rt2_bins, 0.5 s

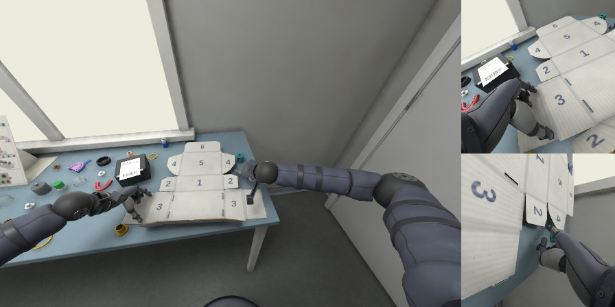R 576 -169 16, 34 -47 -81, 71 69 -10, 0, tips 30 83 87, 27 144 97, 5 41 64, -10 37 59, -21 38 55. L 483 286 15, -2 -31 -95, -100 6 0, 63, tips 16 6 124, 14 -100 125, 6 -43 74, -10 -41 66, -22 -40 59. Base. Camera 129 -11 551, 76 -8 -65, -10 -99 0

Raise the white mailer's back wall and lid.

0 150 148 126 147 119 147 255 128 128 128 128 128 128 128 128 128 128 128 128 128 128 128 128 128 128 128 128 128 127 128 127 128 129 129 129 128 128 128 128 128 128 128 128 128 128 128 128
